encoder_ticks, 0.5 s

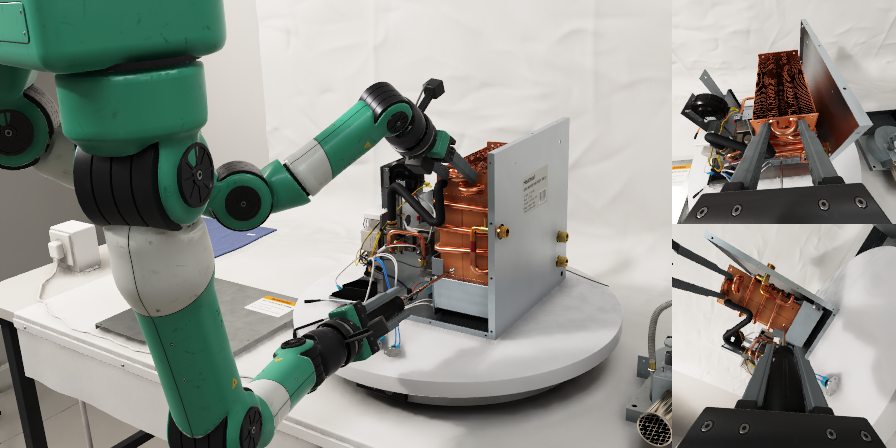R joints -33 6 80 -102 -19 -10, 483 25 178, 97 26 0, 10 -37 -92, 27. L joints -25 59 64 148 78 33, 637 43 358, 79 21 -58, 26 -97 0, 42. Torso joints 291. Base. Camera -274 -864 689, 56 77 -30, 80 -60 -6
1670,2115,2958,885,1836,1937,27,1764,2718,2778,3728,2934,2427,42,291,0,0,2048

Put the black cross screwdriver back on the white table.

1676,2131,2944,903,1843,1717,0,1767,2721,2771,3728,2929,2427,33,291,0,0,2048
